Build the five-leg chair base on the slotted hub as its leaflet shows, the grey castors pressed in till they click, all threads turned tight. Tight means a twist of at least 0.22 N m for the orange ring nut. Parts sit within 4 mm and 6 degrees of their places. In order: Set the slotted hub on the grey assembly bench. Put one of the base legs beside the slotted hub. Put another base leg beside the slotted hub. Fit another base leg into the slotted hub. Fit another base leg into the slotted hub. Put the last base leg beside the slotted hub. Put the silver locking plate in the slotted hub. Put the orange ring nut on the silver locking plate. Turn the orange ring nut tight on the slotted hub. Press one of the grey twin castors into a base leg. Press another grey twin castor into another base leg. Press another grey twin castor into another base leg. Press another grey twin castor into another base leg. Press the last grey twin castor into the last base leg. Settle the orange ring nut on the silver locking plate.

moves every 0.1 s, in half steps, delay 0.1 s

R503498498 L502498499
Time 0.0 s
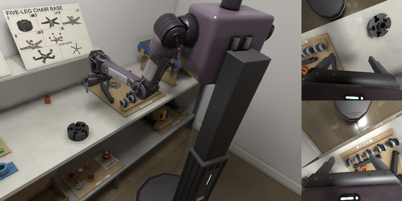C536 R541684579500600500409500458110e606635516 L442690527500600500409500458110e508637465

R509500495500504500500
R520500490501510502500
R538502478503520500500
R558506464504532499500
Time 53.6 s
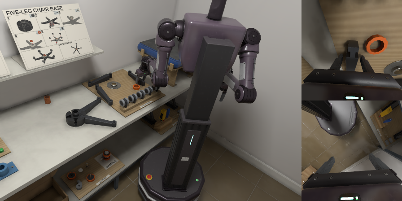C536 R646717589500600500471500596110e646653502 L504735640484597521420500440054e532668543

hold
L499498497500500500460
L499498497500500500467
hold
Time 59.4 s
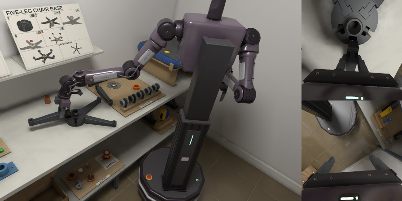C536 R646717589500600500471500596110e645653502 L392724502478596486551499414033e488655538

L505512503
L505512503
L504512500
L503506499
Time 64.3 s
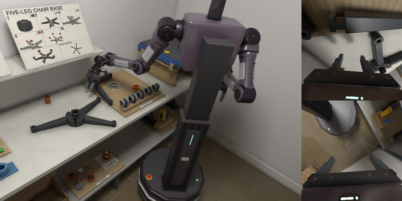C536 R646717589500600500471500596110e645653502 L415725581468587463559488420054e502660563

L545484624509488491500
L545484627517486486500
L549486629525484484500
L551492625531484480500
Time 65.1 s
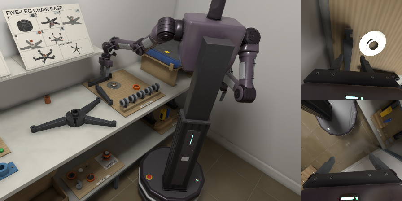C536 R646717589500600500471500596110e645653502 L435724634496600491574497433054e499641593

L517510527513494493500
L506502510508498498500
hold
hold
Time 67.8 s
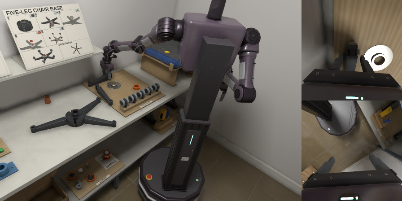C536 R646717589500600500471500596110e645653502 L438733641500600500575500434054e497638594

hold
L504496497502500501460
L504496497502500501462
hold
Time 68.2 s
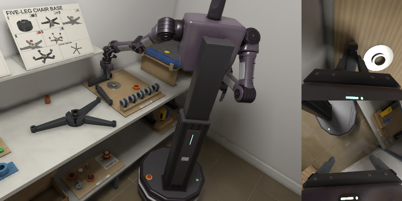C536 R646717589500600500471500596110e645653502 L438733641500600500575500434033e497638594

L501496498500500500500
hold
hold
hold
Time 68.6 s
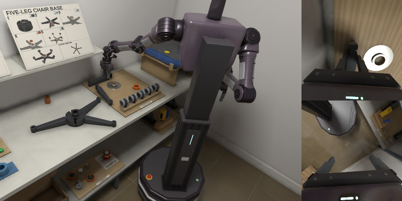C536 R646717589500600500471500596110e645653502 L437733641500600500575500434033e497638594

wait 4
L502494496
hold
hold
hold
L503482495499502502500
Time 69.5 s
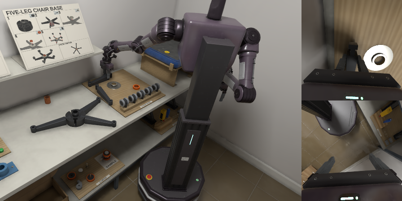C536 R646717589500600500471500596110e645653502 L437733641500600500575500434033e497638594

L504470484497506505500
L507464458492518511500
L510462431486530517500
L512462406485540524500
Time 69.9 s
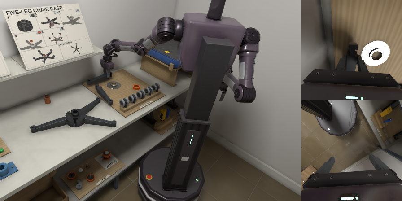C536 R646717589500600500471500596110e645653502 L438728636496600498570501429033e504644593

L510464392485548528500
L504466379485554528500
L497468371488556527500
L484474366493556521500
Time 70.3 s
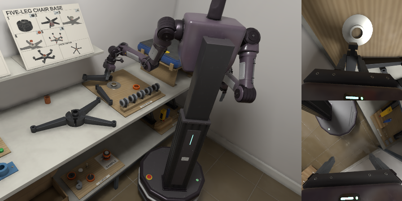C536 R646717589500600500471500596110e645653502 L440720614474596493540504409033e518661573

L470478370498554512500
L456484372499550502500
L448490374498546495500
L442498380495544488500
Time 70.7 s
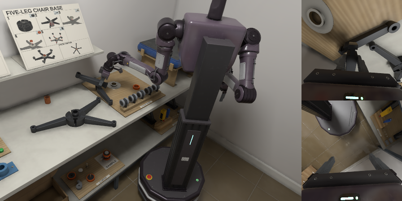C536 R646717589500600500471500596110e645653502 L433716585465594504499504400033e532667551

L437504382492542485500
L429506382492540482500
L428508384490538481500
L427506386490538481500
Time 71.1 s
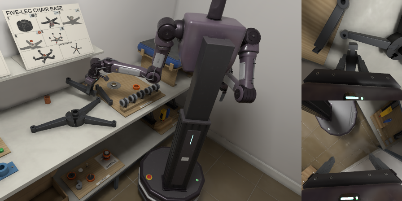C536 R646717589500600500471500596110e645653502 L419717559480597509466501406033e520667554

L427504388489536483500
L434502403487530486500
L447502421490524490500
L462500443492518493500
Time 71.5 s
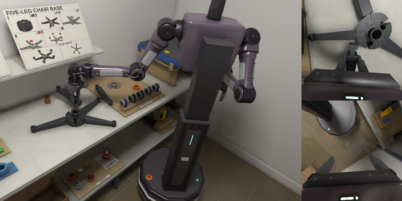C536 R646717589500600500471500596110e645653502 L403719535496600504442501419033e495659544

L476498464495512497500
L490496481
hold
hold
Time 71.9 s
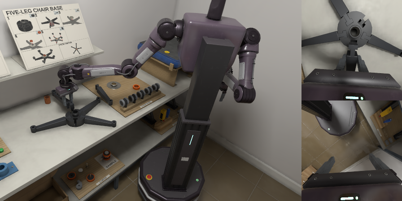C536 R646717589500600500471500596110e645653502 L397720526501600500434500425033e486653539

L502498501
hold
L500498500
L499500502
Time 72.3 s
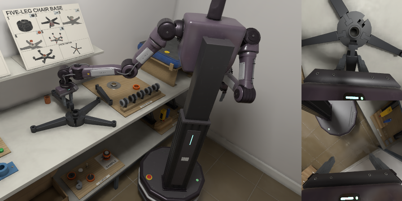C536 R646717589500600500471500596110e645653502 L397720526500600499434500424033e486653539

hold
L502498501
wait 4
L502498501
hold
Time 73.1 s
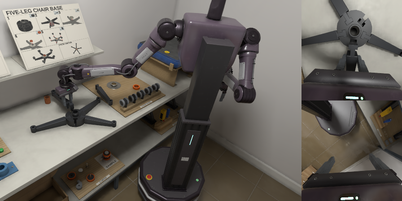C536 R646717589500600500471500596110e645653502 L396720527500600500434500424033e485653539

hold
L499502497
L500508496
L500510496
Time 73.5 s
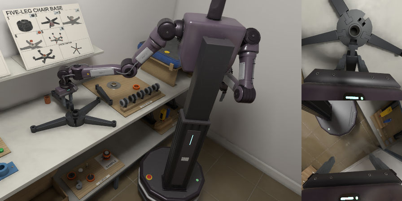C536 R646717589500600500471500596110e645653502 L396721527500600500435500424033e485653539

L502510496
L504510497
L506510497
L505510498
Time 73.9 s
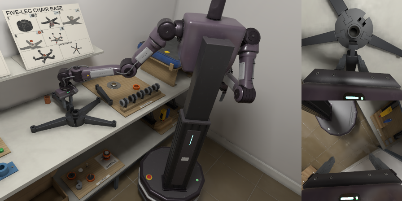C536 R646717589500600500471500596110e645653502 L396725526500600500435500424033e484652539

L504512497
L503508499
hold
hold
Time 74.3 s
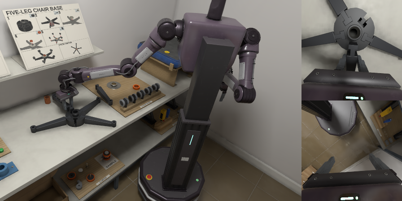C536 R646717589500600500471500596110e645653502 L397727526500600499435500424033e484652538

hold
L500514500
L500534500
L503538499
L503530499500500500515
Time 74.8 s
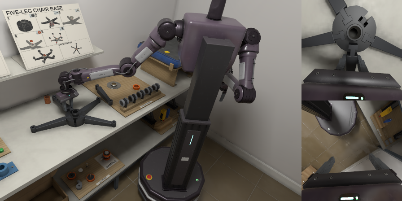C536 R646717589500600500471500596110e645653502 L397731526500600500434500424033e483651538

L501514498
hold
L503498499
hold
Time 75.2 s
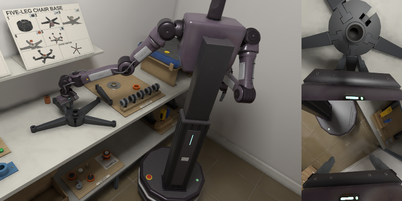C536 R646717589500600500471500596110e645653502 L397735526500600500434500424038e481649538

hold
hold
hold
L503482499499500502506
L504464502499498502500
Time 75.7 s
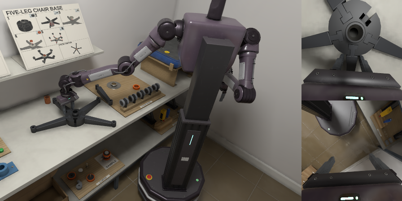C536 R646717589500600500471500596110e645653502 L397735526500600499434500424048e481649538

L505458507502486501500
L506458514504472500500
L514460525505450503500
L519466535507430504500
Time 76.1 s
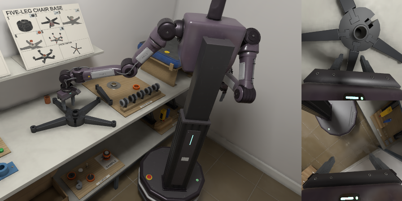C536 R646717589500600500471500596110e645653502 L397726528499600501448500415054e485653540

L530478546508420502500
L539486550506416501500
L547496552505414498500
L550502554506414497500
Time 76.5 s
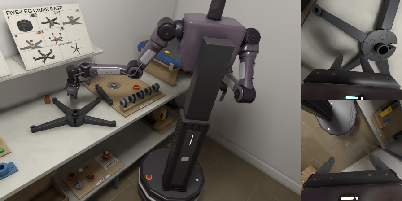C536 R646717589500600500471500596110e645653502 L404722539495600504507505400054e494659547

L551504557507416495500
L553504558507416492500e524508531
L555502559509416491500
L555500562512416491500
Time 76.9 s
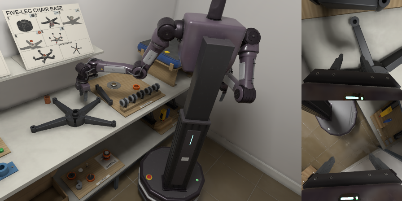C536 R646717589500600500471500596110e645653502 L416723552496600507567508426054e501662554

L554498563514416491500
L552498564514418491500e535504537
L549496565515418492500e549504540
L548496567516416495500e556498557
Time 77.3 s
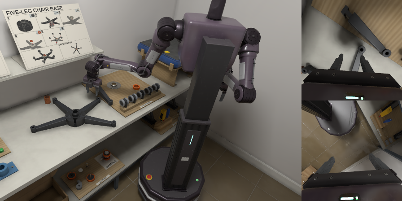C536 R646717589500600500471500596110e645653502 L427723566495599514598507482054e508663562

L542500566515420497500e553480588
L536504565515424497500e545462606
L529508556511436497500
L521510545506452497500
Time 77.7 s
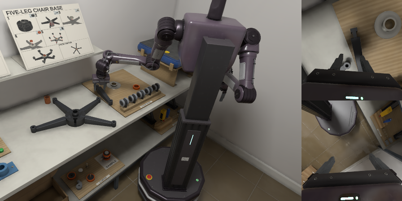C536 R646717589500600500472500596110e645653502 L436723581487597521591503542054e520658580

L512508529504468497500
L506504514503480499500
L503502506
L502498501500498500500
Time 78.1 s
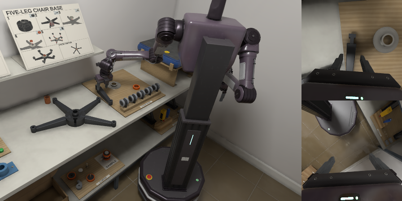C536 R646717589500600500471500596110e646653502 L438725587484597520579500561054e524652591

hold
L501498498
hold
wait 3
L498516495
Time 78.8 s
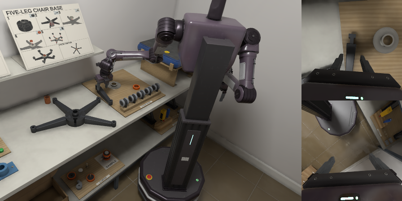C536 R646717589500600500471500596110e646653502 L438725587484597520579500561054e524651591

L498532492501502498500
L498534495
L500530496
L503516499
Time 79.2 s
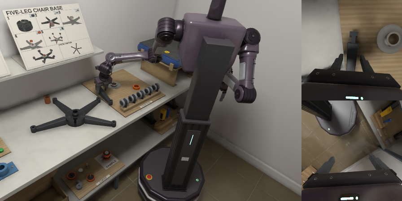C536 R646717589500600500471500596110e646653502 L437732586485597521580499560054e523651591

hold
L503498499
L502498496499500502460
L501498498499500502460
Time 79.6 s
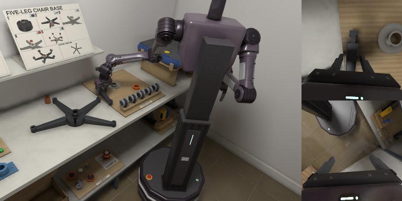C536 R646717589500600500471500596110e646653502 L437733586485597521580500560054e523651591

L501498498502500501460
hold
L501498498500500500460
L503498499500500500469
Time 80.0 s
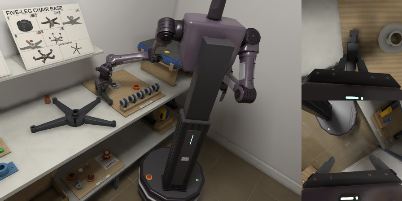C536 R646717589500600500471500596110e646653502 L437733586484597521580500561031e523651592

hold
hold
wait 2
L502484496
L502468488
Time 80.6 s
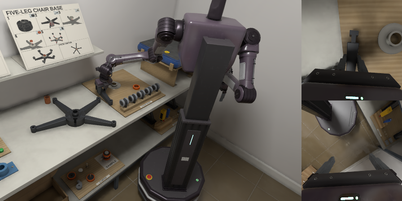C536 R646717589500600500471500596110e646653502 L437733586484597521580500561031e523651592

L501452460502504501500
L501444430504508502500
L493444403504510505500
L487452386504512505500e484554396
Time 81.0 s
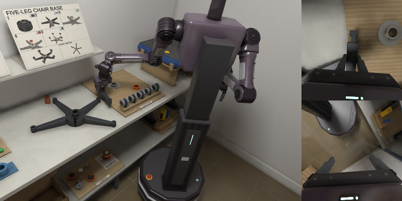C536 R646717589500600500471500596110e646653502 L437723576484596523582500557031e523655586

L479464379504514505500e480548385
L476474376504514502500e470530404
L473480377502514501500e457514424
L471482377499514502500e448504436
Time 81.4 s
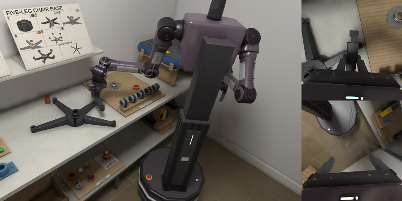C536 R646717589500600500471500596110e645653502 L432716549484595527587501549031e518664565

L470484379499514502500e444498440
L471484377500514500500e439492440
L470488375500514500500e434484437
L472492376500514500500
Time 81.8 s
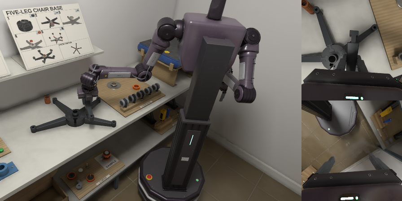C536 R646717589500600500471500596110e645653502 L425713522487595529592501538031e506664550

L474502379498516499500
L476514385496516500500
L480526403492512498500
L486530424490510497500
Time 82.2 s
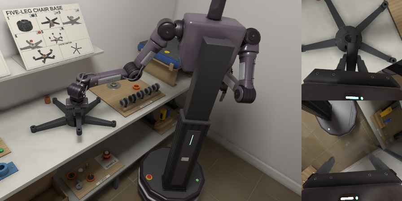C536 R646717589500600500471500596110e645653502 L419715496492595530596500527031e491657536

R502500501 L494524452492508498500
L499516472
L500508487496500500500
hold
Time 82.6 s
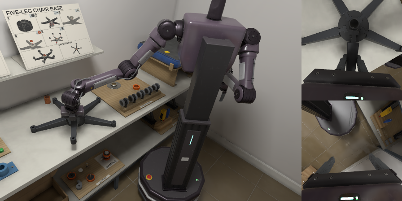C536 R646717589500600500471500596110e645653502 L417721487494596527597499522031e484651529

L502498501
hold
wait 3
L504496500
hold
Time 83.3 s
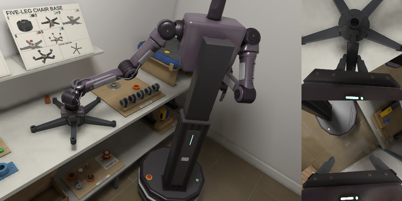C536 R646717589500600500471500596110e645653502 L417721486494596526597500522031e484651529

hold
hold
L502504501
L501510503
L501510503500502500500
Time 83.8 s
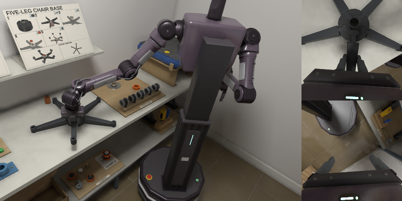C536 R646717589500600500471500596110e645653502 L417721487495596526597500522031e484651529

L501508503
L501508503
L502510505
L502512505
